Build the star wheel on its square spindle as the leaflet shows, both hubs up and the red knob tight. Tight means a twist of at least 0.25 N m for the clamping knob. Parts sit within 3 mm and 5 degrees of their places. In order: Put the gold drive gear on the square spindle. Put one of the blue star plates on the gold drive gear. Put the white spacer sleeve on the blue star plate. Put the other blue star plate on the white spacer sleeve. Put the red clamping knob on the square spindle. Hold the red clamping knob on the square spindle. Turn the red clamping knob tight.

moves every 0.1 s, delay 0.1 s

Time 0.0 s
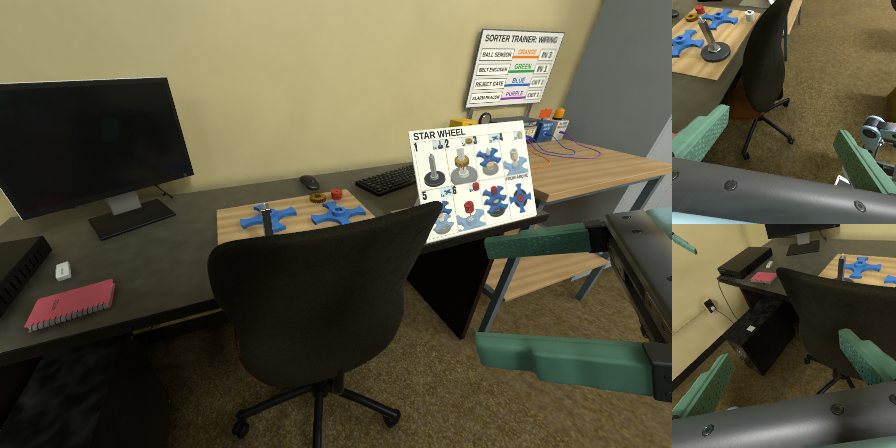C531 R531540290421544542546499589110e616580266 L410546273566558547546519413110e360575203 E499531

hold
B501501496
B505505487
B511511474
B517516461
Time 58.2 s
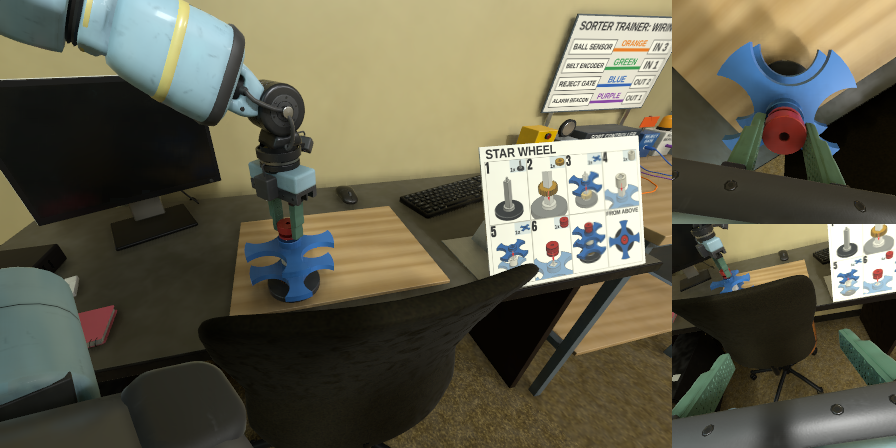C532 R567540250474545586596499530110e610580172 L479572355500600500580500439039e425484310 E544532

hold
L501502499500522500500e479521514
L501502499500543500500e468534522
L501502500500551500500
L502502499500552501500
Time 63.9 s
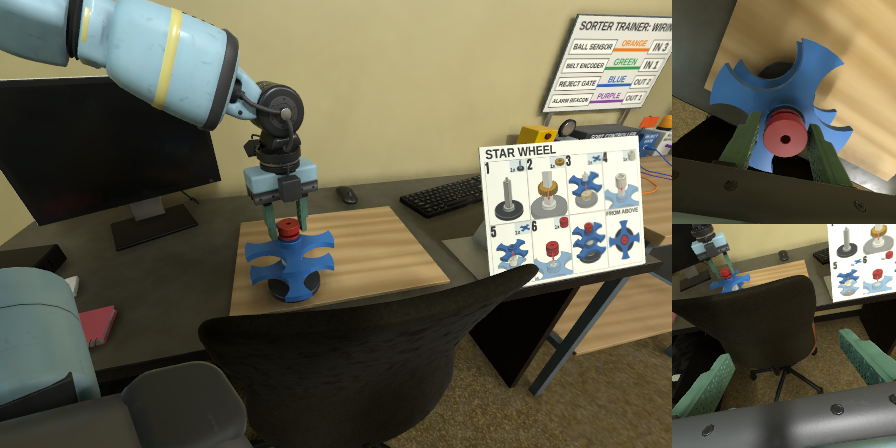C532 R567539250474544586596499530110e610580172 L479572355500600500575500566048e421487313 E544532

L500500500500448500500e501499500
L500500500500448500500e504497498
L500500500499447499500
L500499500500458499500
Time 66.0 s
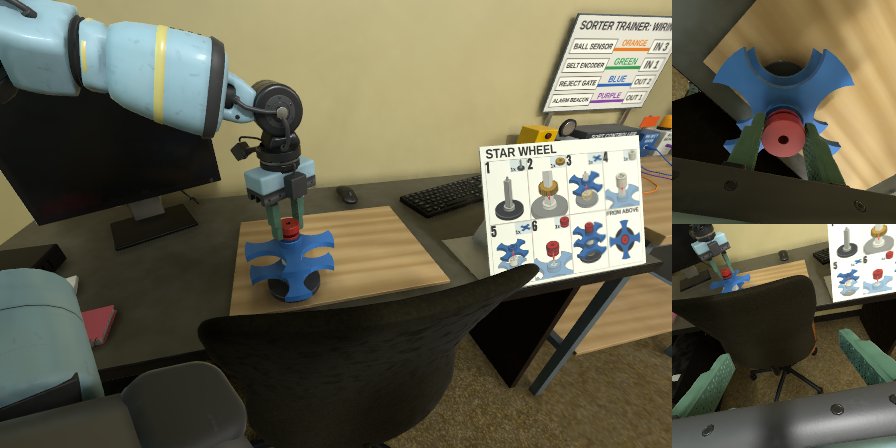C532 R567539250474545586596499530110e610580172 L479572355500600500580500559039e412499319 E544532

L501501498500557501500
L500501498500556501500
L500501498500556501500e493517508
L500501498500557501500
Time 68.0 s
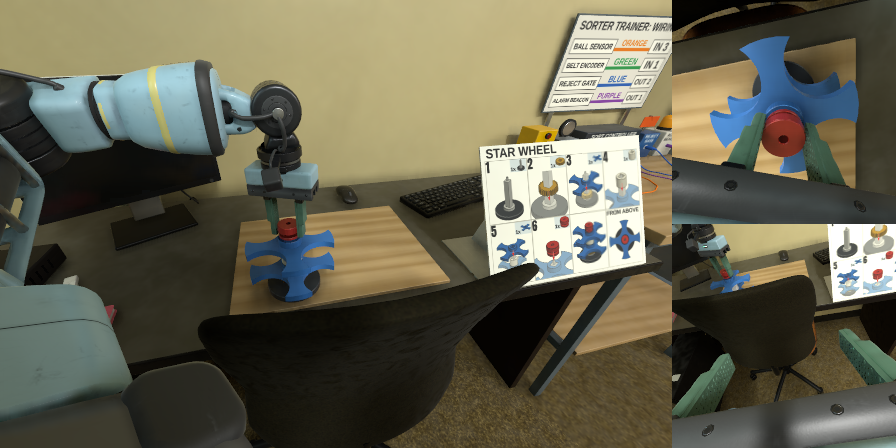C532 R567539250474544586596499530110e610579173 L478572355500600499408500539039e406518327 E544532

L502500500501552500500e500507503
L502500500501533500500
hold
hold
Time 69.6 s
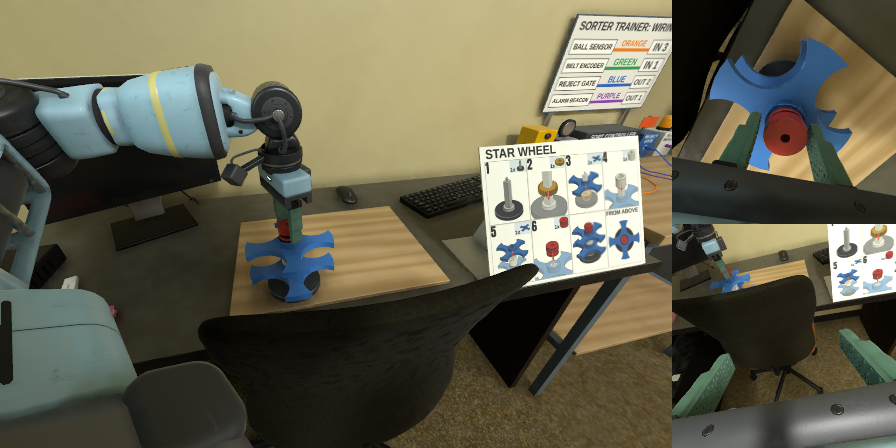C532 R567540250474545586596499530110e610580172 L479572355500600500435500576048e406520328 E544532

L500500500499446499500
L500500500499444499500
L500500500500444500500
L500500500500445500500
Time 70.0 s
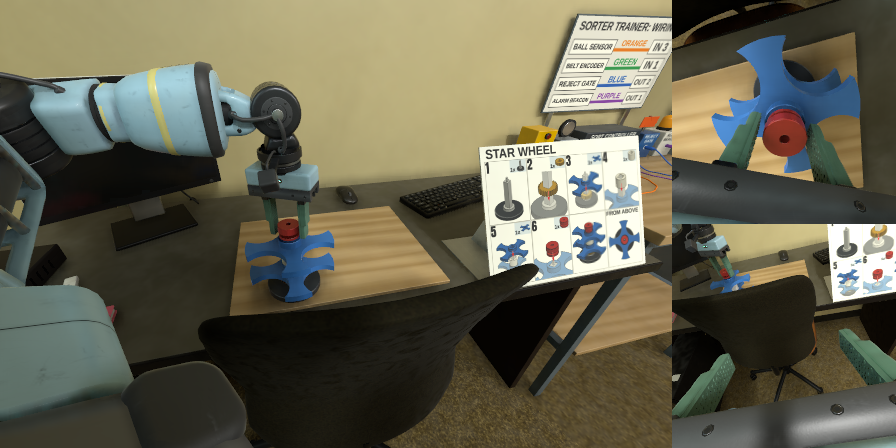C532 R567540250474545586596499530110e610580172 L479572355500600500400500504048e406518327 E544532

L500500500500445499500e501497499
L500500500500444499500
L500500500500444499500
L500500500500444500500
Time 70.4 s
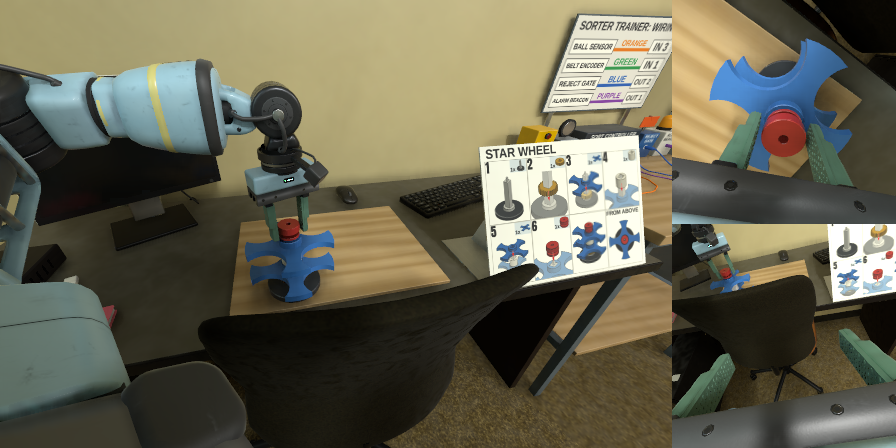C532 R567539250474545586596499530110e610580172 L479572355500600500429500429048e407515326 E544532

L500500500499444500500
L500500500500444499500e500496498
L499500500500445499500
L500500500500445499500
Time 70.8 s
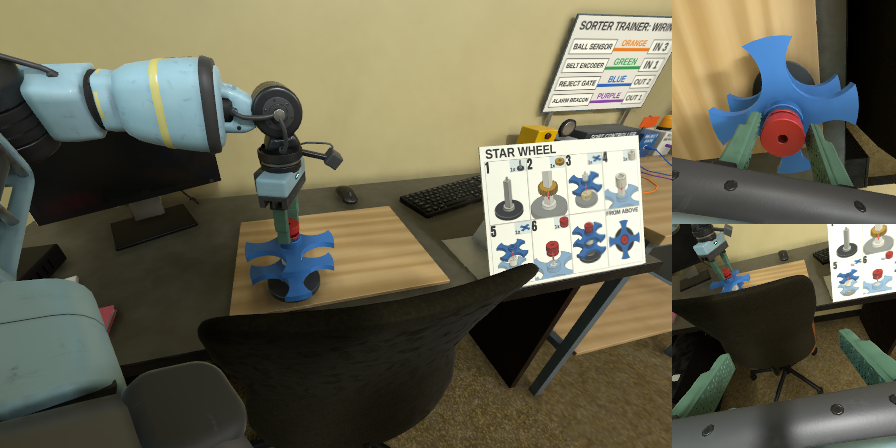C532 R567539250474545586596499530110e610580172 L478572355500600500505500400048e407513325 E544532

L500499500500444499500
L500499500500444500500
L500500500500444500500
L500500500500444499500e503491496
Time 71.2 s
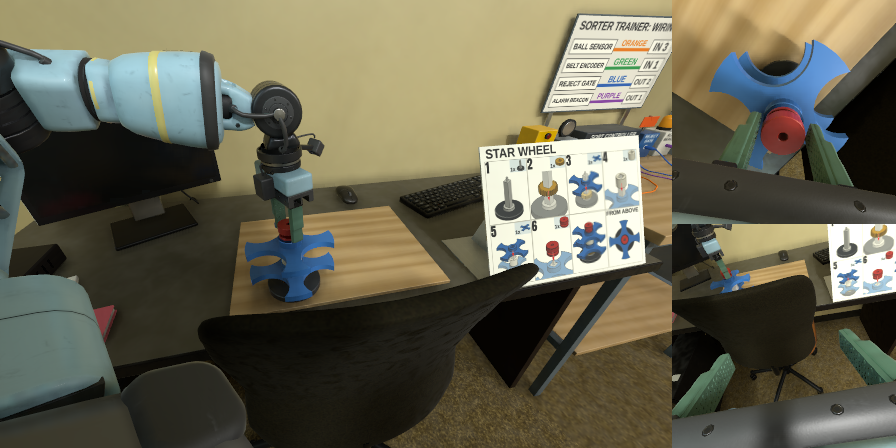C532 R567539250474545586596499530110e610580172 L479572355500600500578500437048e409508323 E544532

L500500500500445499500
L499500500499445499500
L500500500500444499500
L500500500500444500500
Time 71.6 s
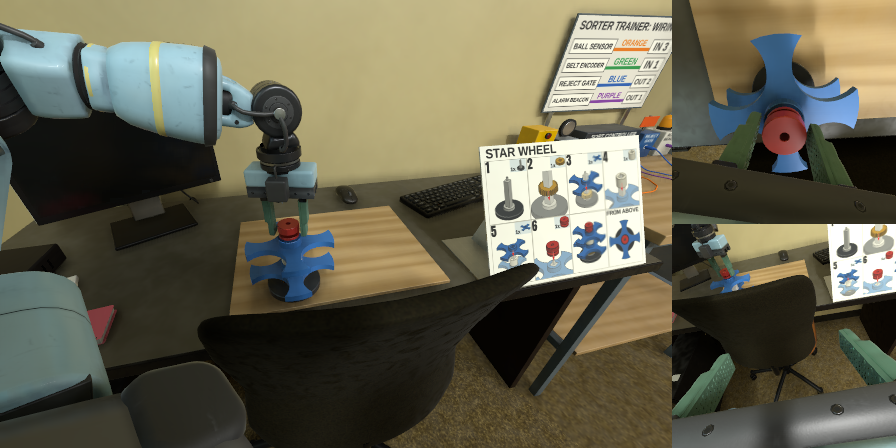C532 R567539250474545586596499530110e610580172 L478572355500600500599500515048e410503321 E544532

L500499500500445500500e507486494
L499499501500444499500
L499500500500444499500
L500500500499445499500
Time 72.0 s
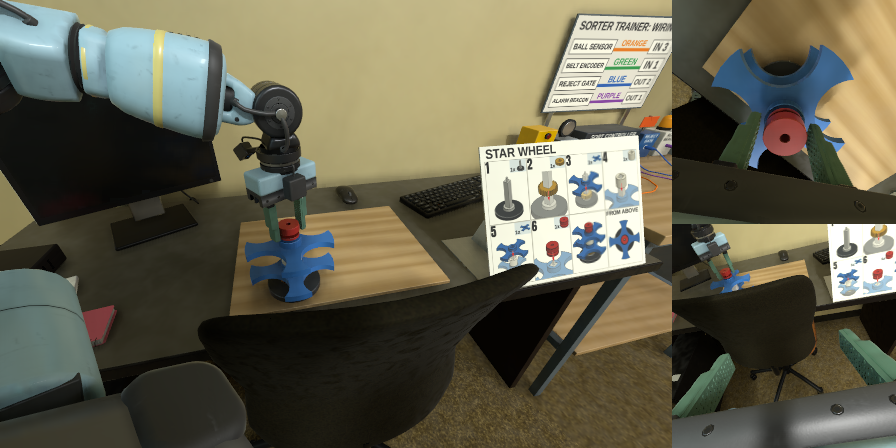C532 R567539250474545586596499530110e610580172 L478572355500600500555500583048e414496318 E544532

L500500500499445500500
L500500501500448500500
L500499500500467500500
hold
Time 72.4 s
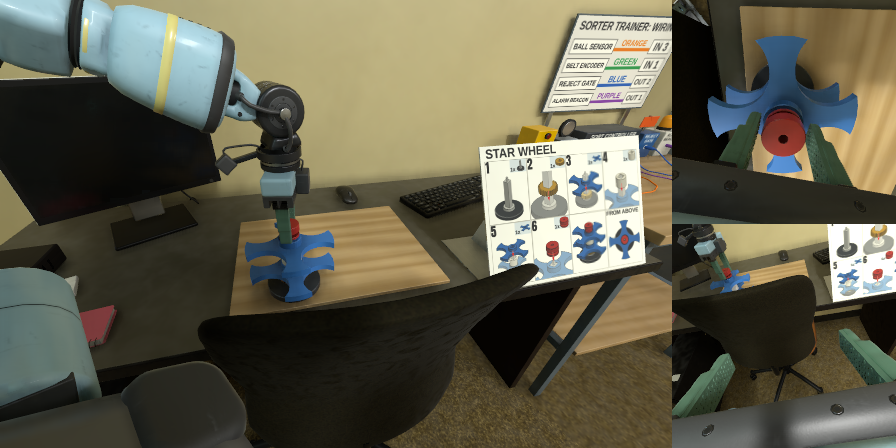C532 R567539250474545586596499530110e610580172 L479572355500600500489500599048e419489314 E544532

hold
L500500500500500500500
L500500500
hold
L500500500500500500460
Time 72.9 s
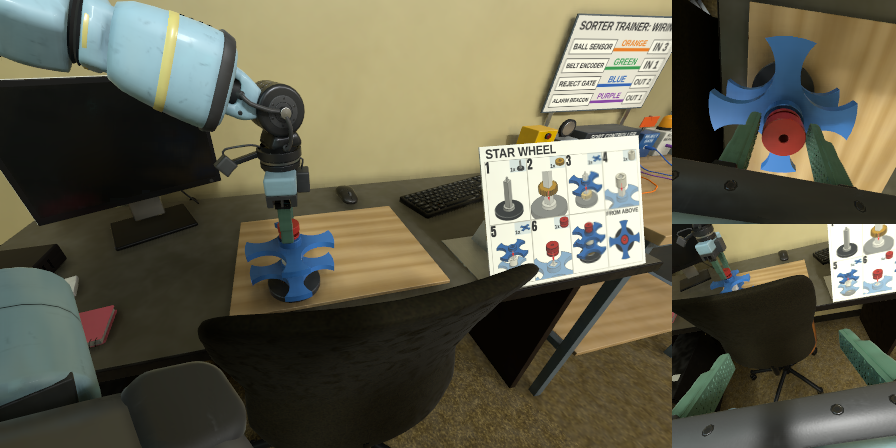C532 R567539250474545586596499530110e610580172 L479572355500600500488500599048e419489314 E544532

L500500500500500500460
L500500500500500500460
L500500500500500500490
L500500500500504500490
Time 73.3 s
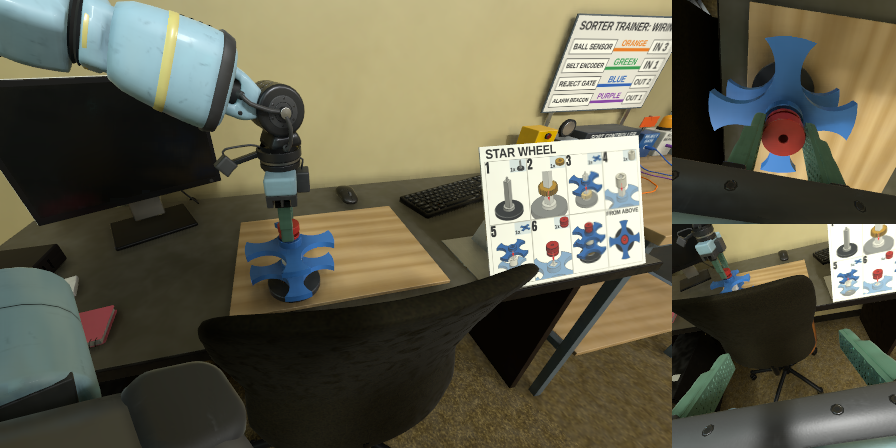C532 R567539250474545586596499530110e610580172 L479572355500600500488500599039e419489314 E544532

L500500500500524500490
L500501500500544500500
L501501499500554500500e485520512
L501501499500556500500
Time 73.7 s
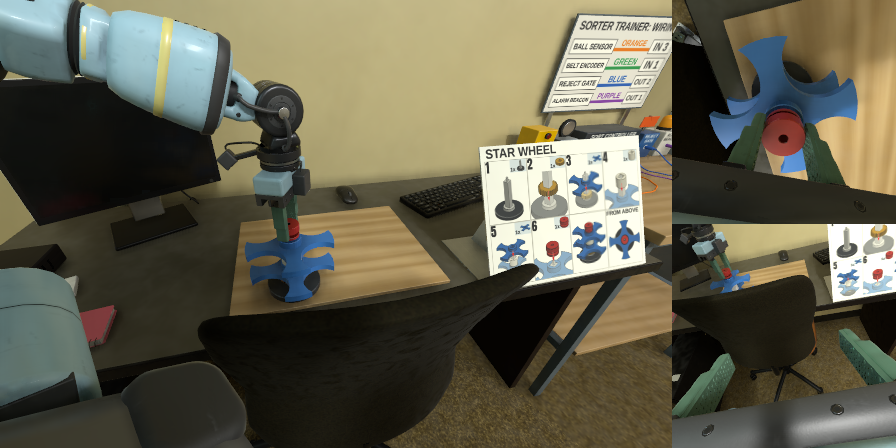C532 R567539250474545586596499530110e610580172 L478572355500600500531500595039e417492316 E544532

L501501499500556501500
L501501499500556501500
L501501498500556501500
L500501498500556501500
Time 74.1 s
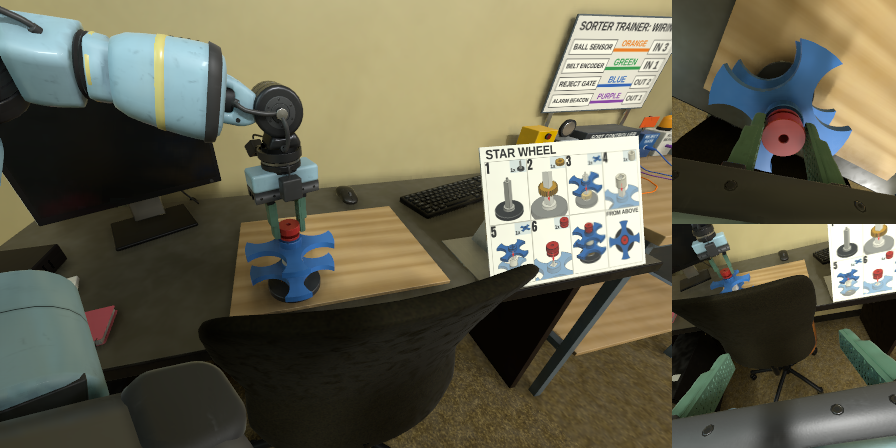C532 R567540250474545586596499530110e610580172 L479572356500600500595500531039e411502321 E544532

L500501498500556501500
L500501498500556501500
L500501498500556501500e495515506
L500501498501556501500
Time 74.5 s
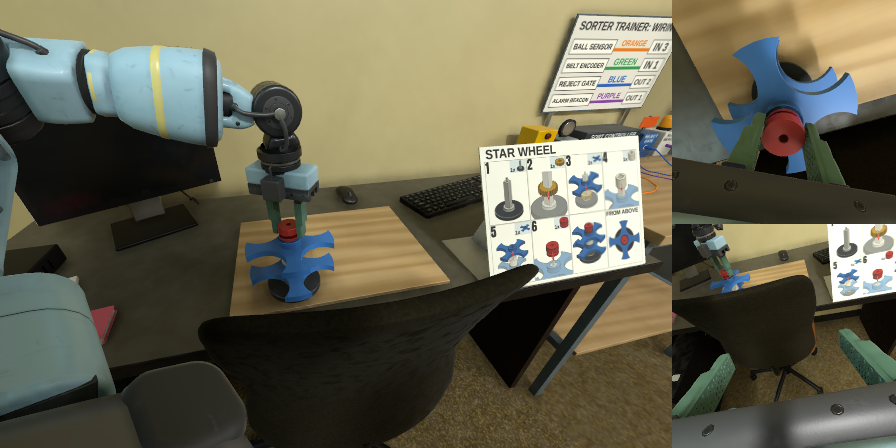C532 R567540250474545586596499530110e610580172 L479572355501600499587499451039e408508323 E544532

L500501498501556501500
L499501498501557501500
L499501499501557502500
L499501499501556502500
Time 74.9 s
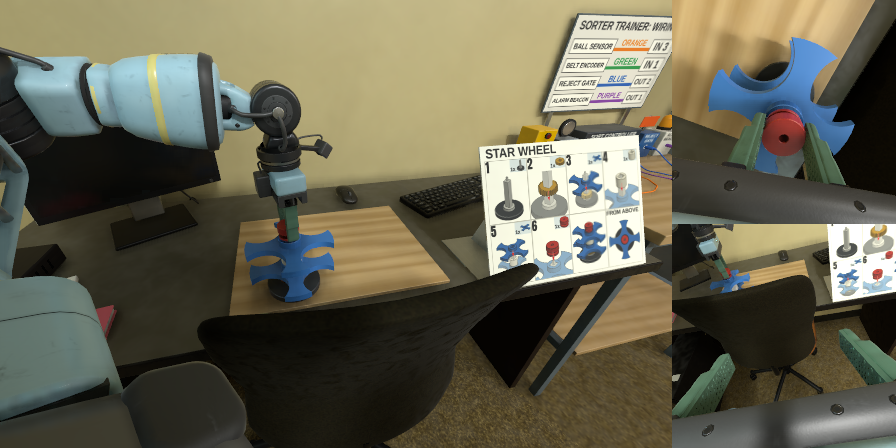C532 R567539250474545586596499529110e610580172 L479572355501600499521499402039e407512325 E544532

L499501499501556501500
L499501499502556501500
L499500499502556501500e497510503
L500500500501556500500
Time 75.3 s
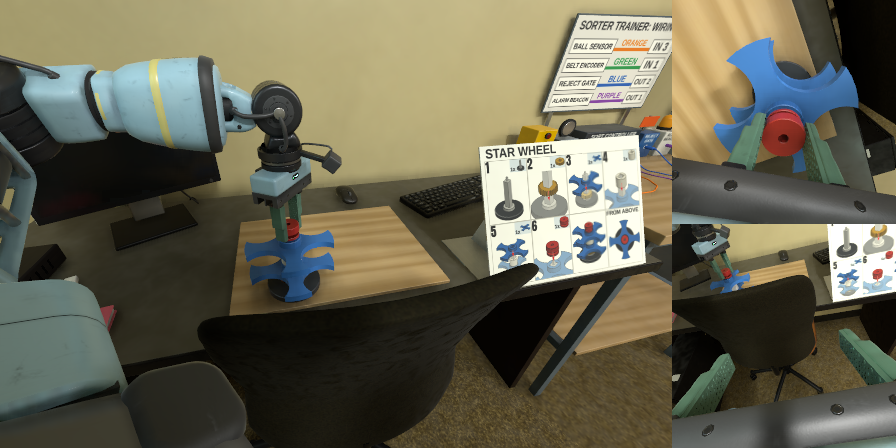C532 R567539250474545586596499530110e610580172 L478572355500600499442499418039e407515326 E544532

L500500500501556500500
L500500500501556500500
L500500500501556500500
L500500500501556500500
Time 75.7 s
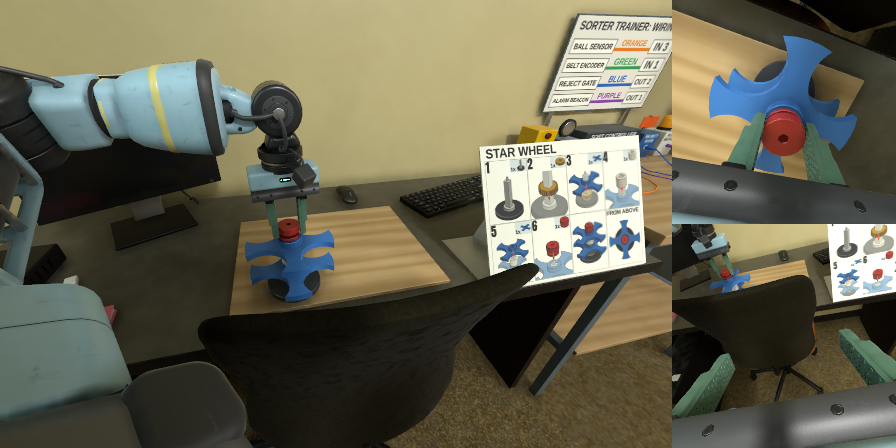C532 R567539250474545586596499530110e610580172 L478572355500600499401500488039e407517327 E544532

L501500500501556500500
L501500500501556500500
L501500500501556500500
L502500500501552500500e499506502
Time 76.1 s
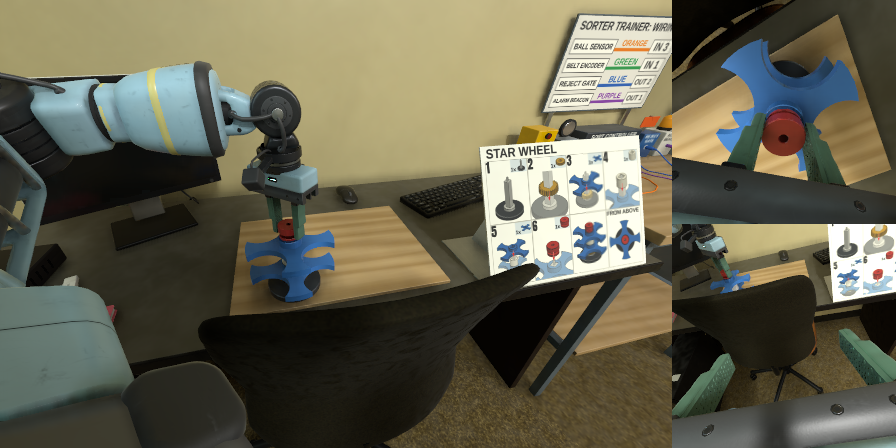C532 R567539250474545586596499530110e610580172 L478572355500600499425500566039e406519327 E544532

L502500500501532500500
L502500500501512500500
hold
hold
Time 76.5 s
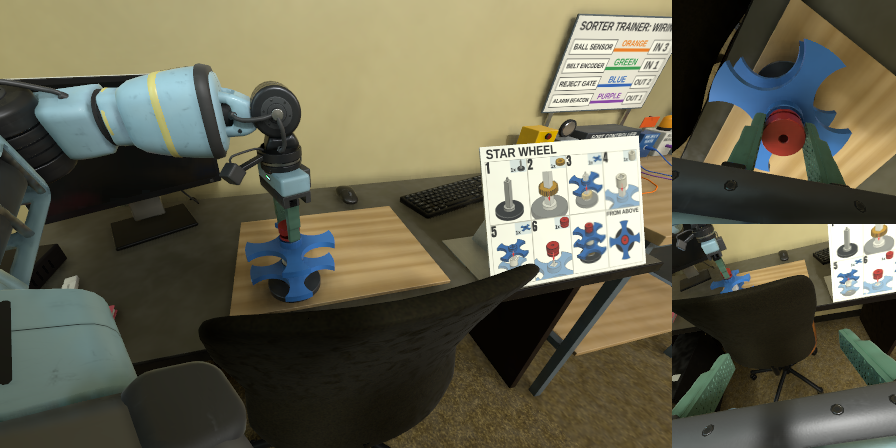C532 R567539250474545586596499530110e610580172 L478572355500600499447501585039e406520328 E544532

L502500500501500500515
L502500500501500500509
hold
hold
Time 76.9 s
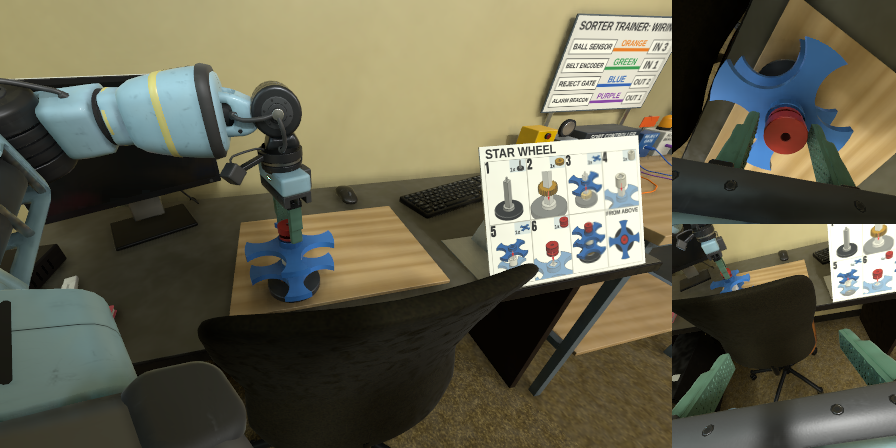C532 R567540250474545586596499530110e610580172 L479572355500600500447500585048e406520328 E544532

L500500500500495500500
L500500500500476500500
L500500500500456499500
L500500500500447499500
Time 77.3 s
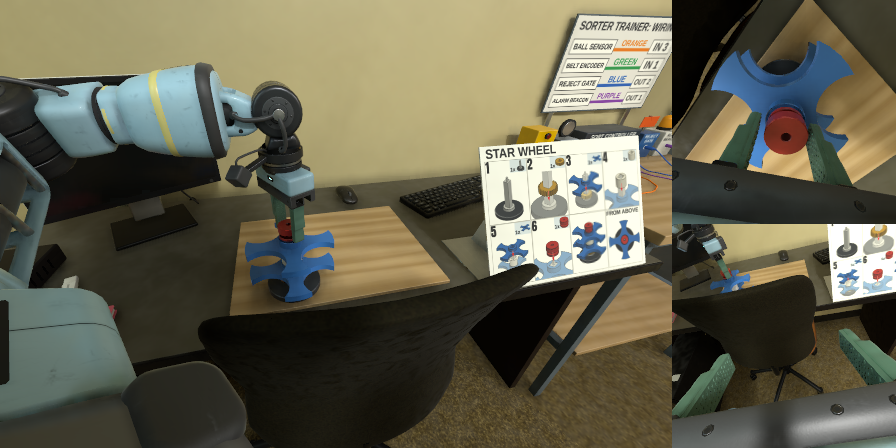C532 R567539250474545586596499530110e610580172 L479572355500600500422500562048e406519328 E544532

L500500500500445499500
L500500500499444500500e500497499
L500500500499444500500
L499500500500444499500
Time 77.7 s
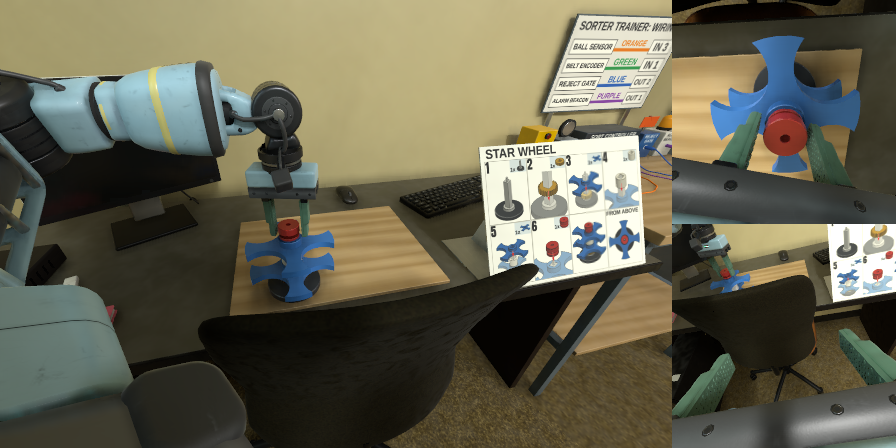C532 R567539250474545586596499530110e610580172 L479572355500600499401499484048e407517327 E544532

L499500500500444499500
L500500500500444499500
L501500500500444500500e501494498
L500500500500445500500
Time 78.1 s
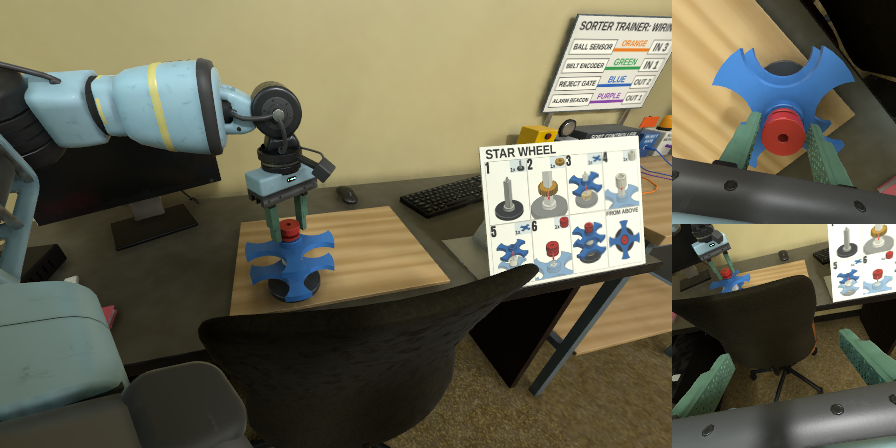C532 R567539250474545586596499530110e610580172 L479572355500600500446500416048e407515326 E544532

L500500500500445499500
L500500500500444499500
L499500500500444499500
L500499501500444499500e501495498
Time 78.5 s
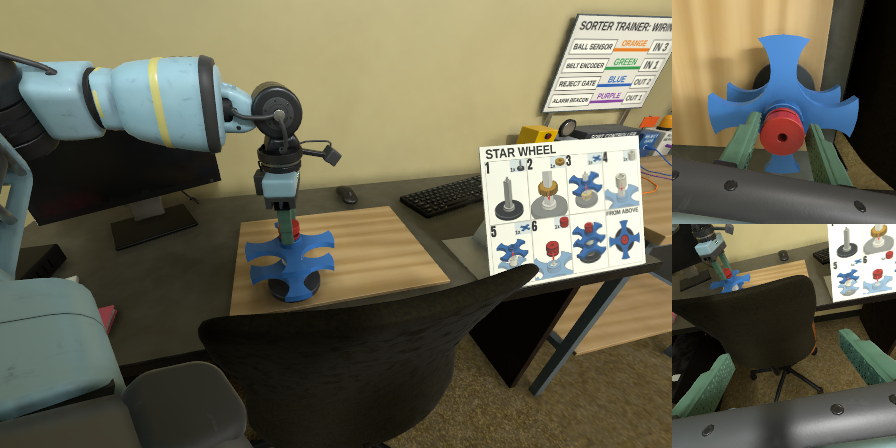C532 R567539250474545586596499530110e610580172 L479572355500600500526500403048e407511325 E544532

L500500500499444499500
L500500500499445500500
L500500500500445500500
L500500500500444500500
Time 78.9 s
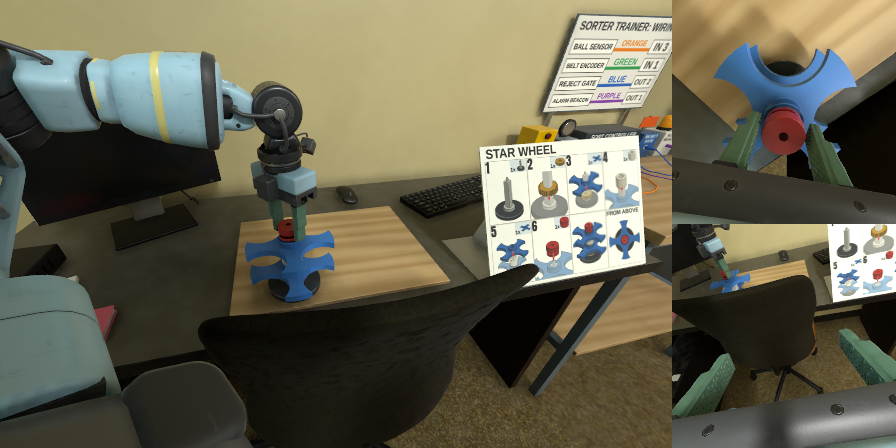C532 R567540250474545586596499530110e610580172 L479572355500600500589500454048e409508324 E544532

L499500500500444499500
L499500500500444499500
L500499500500445500500
L500499500500445500500e507487494
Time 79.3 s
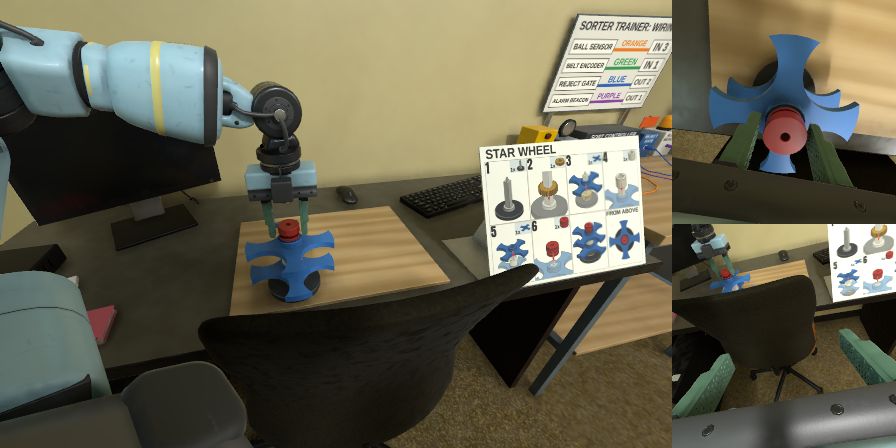C532 R567539250474545586596499530110e610580172 L479572355500600500594500535048e411502321 E544532

L500500500500444499500
L499501500500444499500
L499499500500448500500
L500499500500467500500
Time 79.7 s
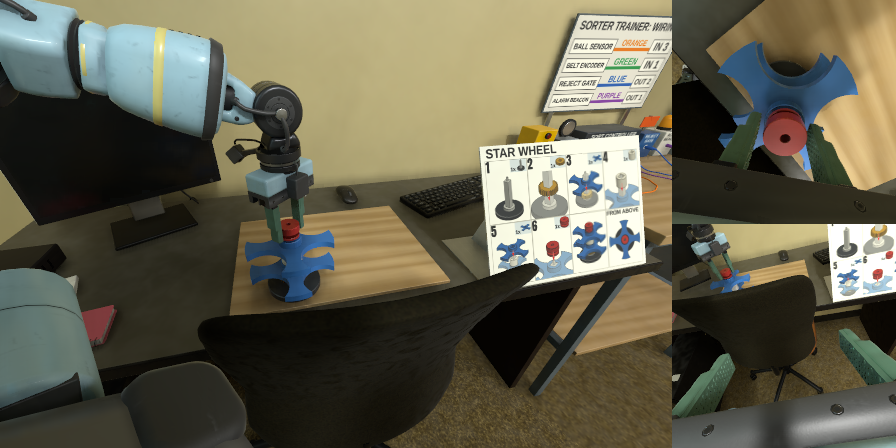C532 R567539250474545586596499529110e610580172 L478572355500600500539500592048e414495317 E544532

hold
hold
hold
L500500500500500500460
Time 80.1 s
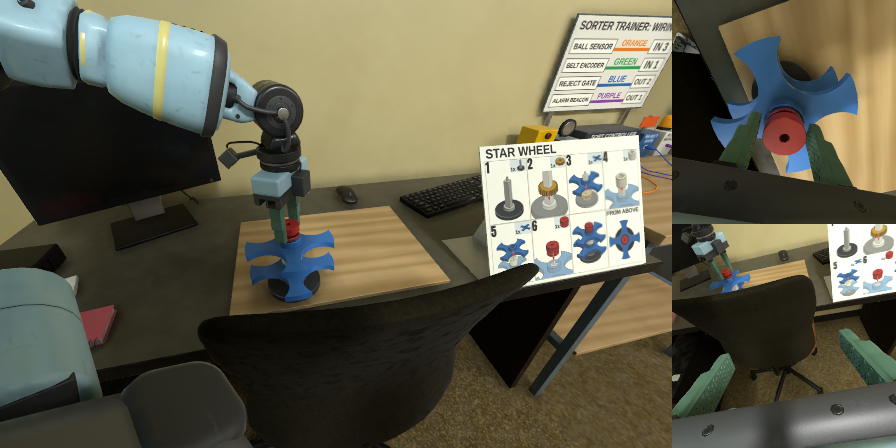C532 R567539250474545586596499530110e610580172 L478572355500600500529500596048e415494317 E544532

L500500500500500500460
L500500500500500500460
L500500499500500500490
L500500499499504500490
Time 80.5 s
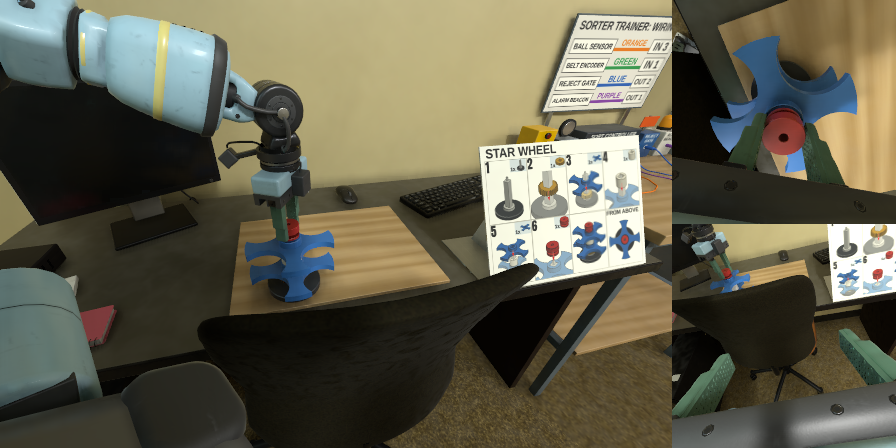C532 R567539250474545586596499530110e610580172 L479572355500600500529500596038e415494317 E544532

L500500499499523500490
L500500499500544500500
L500501499500554501500
L500501499500556501500
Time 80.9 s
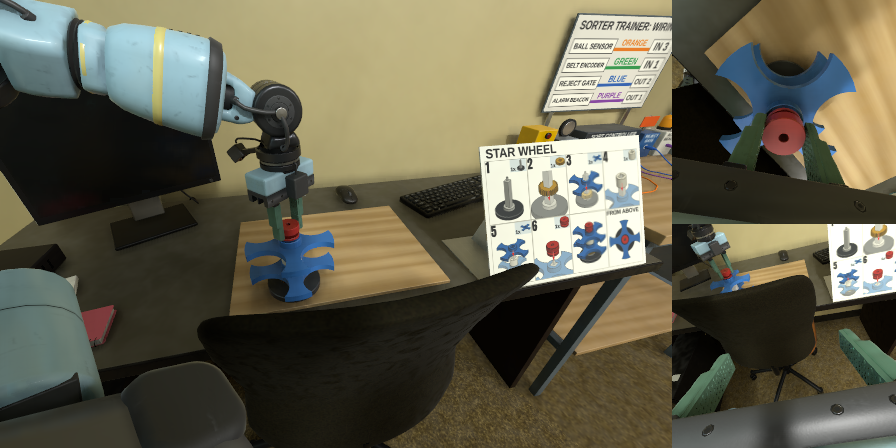C532 R567539250474545586596499530110e610580172 L479572355500600500574500567038e412499319 E544532

L500501499500557501500
L500501498500557501500
L500501498500556501500e495516508
L500501498501556502500
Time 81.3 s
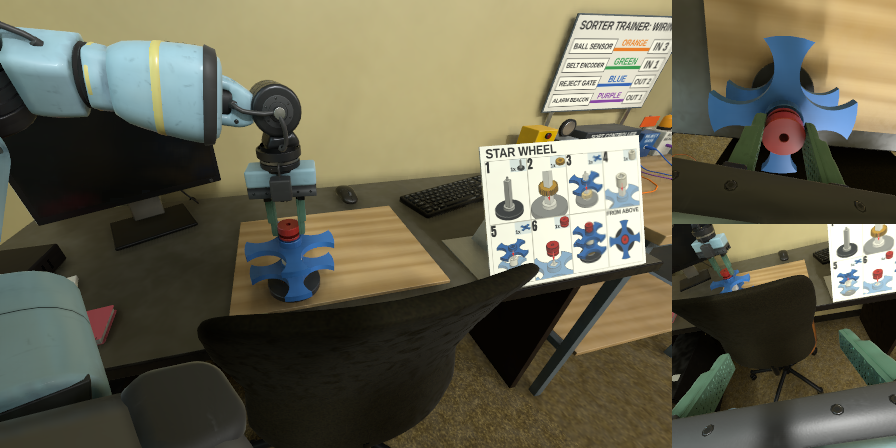C532 R567539250474545586596499530110e610580172 L479572355501600499600499490038e409506322 E544532

L500501499501556502500
L500501499501557502500
L500501499501557501500
L499501499501556501500
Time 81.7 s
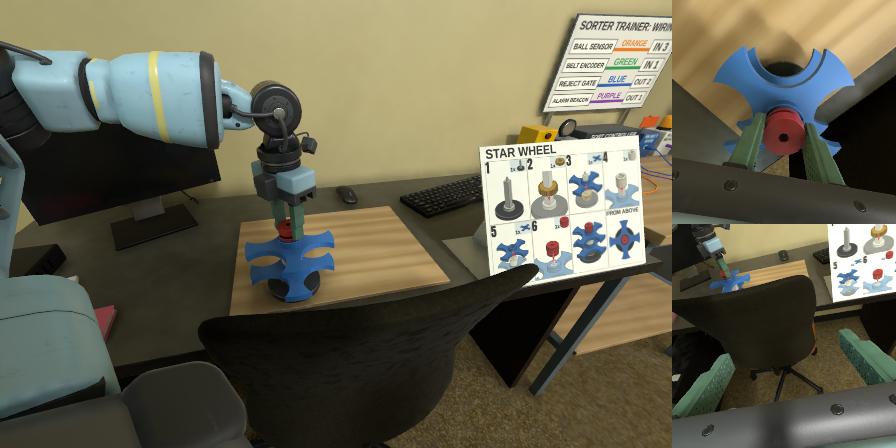C532 R567539250474545586596499530110e610580172 L479572355501600499559499420038e408510324 E544532

L499500499501556502500
L500500499502556501500
L500500499502556501500e498510504
L500500500502557501500
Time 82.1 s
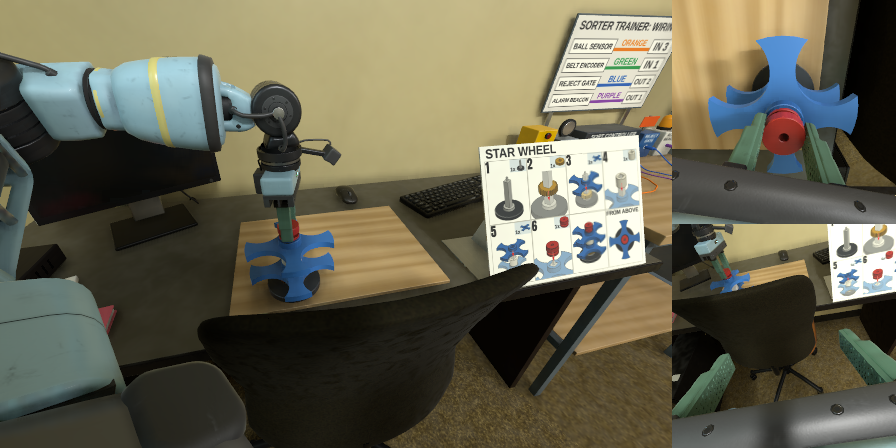C532 R567539250474545586596499530110e610580172 L479572355500600498481498402038e407514326 E544532

L500500500502557501500
L500500500502556500500
L500500500502556500500
L500500500502556500500
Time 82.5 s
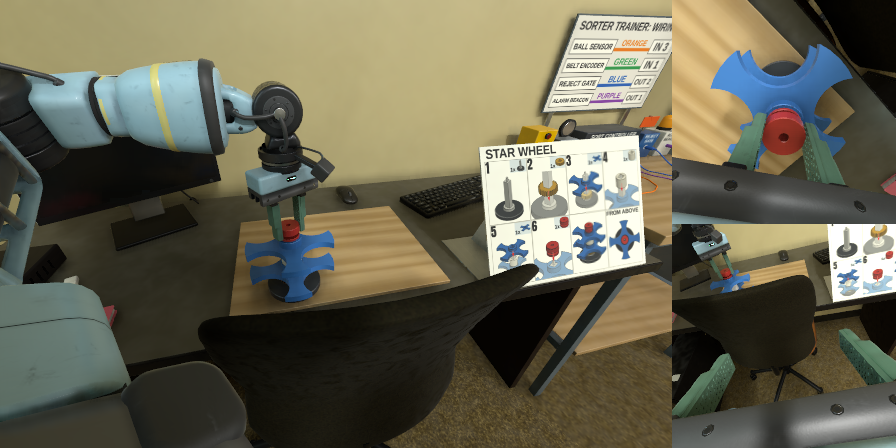C532 R567540250474545586596499530110e610580172 L478572355499600498414498449038e407516327 E544532

L501500500502556499500
L501500500501556499500
L501500500501556499500e497509502
L501500500501556499500
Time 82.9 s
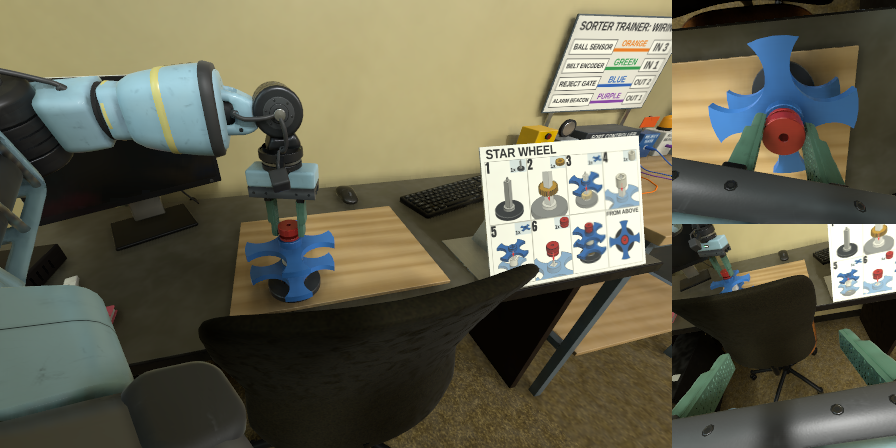C532 R567540250474545586596499530110e610580172 L478572355499600499404499530038e407519328 E544532

L501500500501556499500
L501500500501552499500
L502500500501532499500
L502500500500512499500
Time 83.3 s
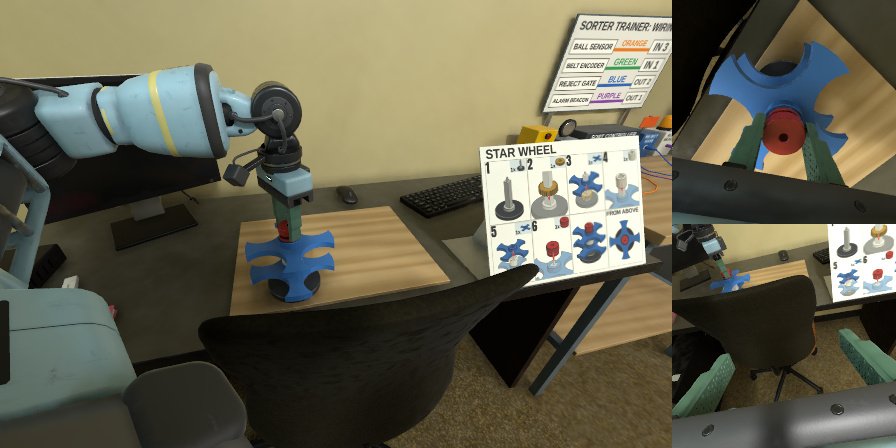C532 R567539250474545586596499530110e610580172 L478572355499600500445500584038e406520328 E544532

hold
hold
L502500499500499499514
L502500499500499499510
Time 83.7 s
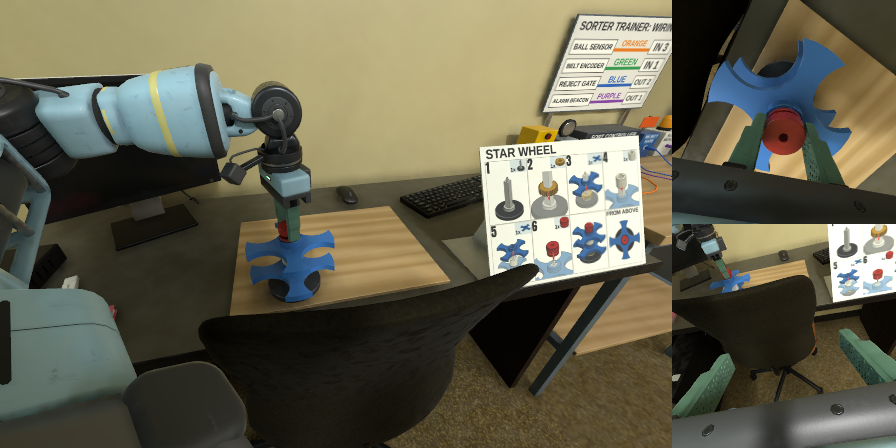C532 R567539250474545586596499530110e610580172 L478572355500600499447500585045e406520328 E544532

L501500500
hold
L500500500500496500500
L500500500500477500500
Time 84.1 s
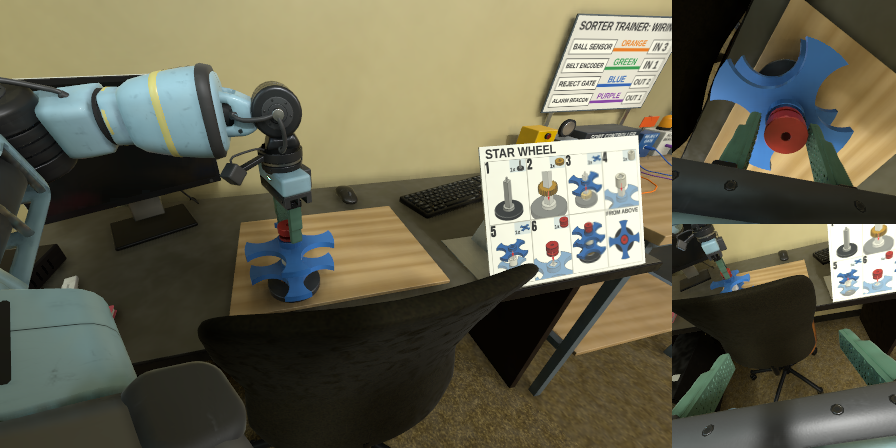C532 R567539250474545586596499530110e610580172 L479572355500600499445500583048e406520328 E544532

L500500500500456500500
L500500500500446499500e499499499
L500500500500445499500
L499500500500445500500
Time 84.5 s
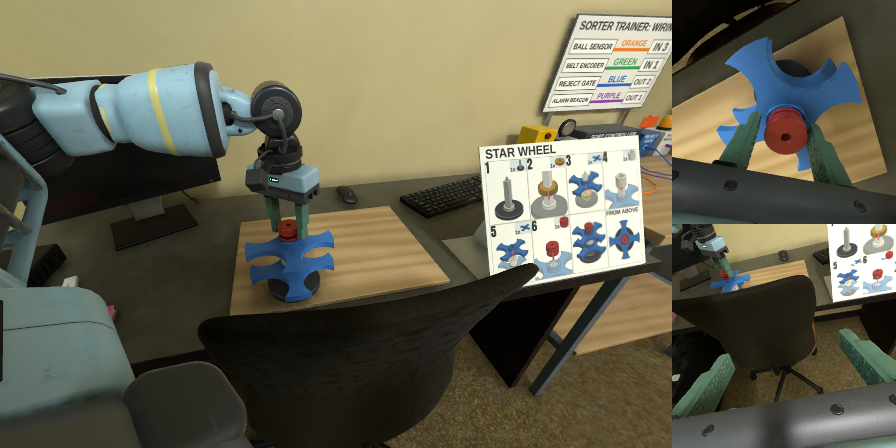C532 R567539250474545586596499530110e610580172 L479572355500600500403500526048e406519328 E544532

L500499500500444500500
L500499500500444499500
L500500500500445499500e500498499
L500501500500445499500
